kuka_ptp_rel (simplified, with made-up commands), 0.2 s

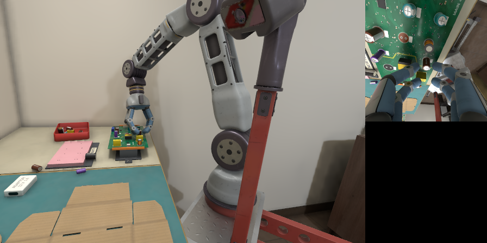R joints 7 15 113 10 72 110, 706 -9 871, -31 21 -93, -54 -84 0, 24, tips 18 -20 147, 18 20 146, -18 19 146, -18 -18 146. Torso joints 226. Base. Camera 224 591 1129, 43 -87 -26, -88 -46 8

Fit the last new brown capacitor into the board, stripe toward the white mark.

PTP_REL {A1 0.00, A2 -1.03, A3 -1.11, A4 -0.11, A5 2.12, A6 0.38}
GRIP(23.6)
SET_ring({ring_x 0.0, ring_y -1.1, ring_z 0.5})
